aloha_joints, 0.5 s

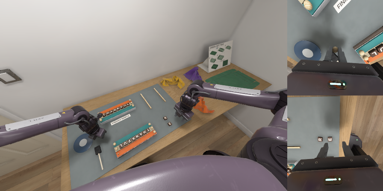R joints 71 73 -95 110 -69 -13 15, 380 -339 948, 0 0 -100, -94 -33 0, 47. L joints 77 44 -114 99 -58 -15 -68, 414 207 879, 1 0 -100, -52 -86 -1, 18. Torso joints 871. Base. Head -14 50. Camera 130 -20 1577, 62 -16 -77, -25 -97 0
[1.340, 0.773, -1.989, 1.728, -1.014, -0.261, -1.194, 0.16, 1.233, 1.276, -1.665, 1.919, -1.207, -0.235, 0.270, 0.42, 0.871, 0.000, 0.000, 0.000, -0.250, 0.873]

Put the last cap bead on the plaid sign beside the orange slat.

[1.164, 0.657, -1.865, 2.022, -1.204, -0.528, -0.068, 0.00, 1.233, 1.274, -1.666, 1.917, -1.207, -0.235, 0.270, 0.42, 0.871, 0.000, 0.000, 0.000, -0.250, 0.873]
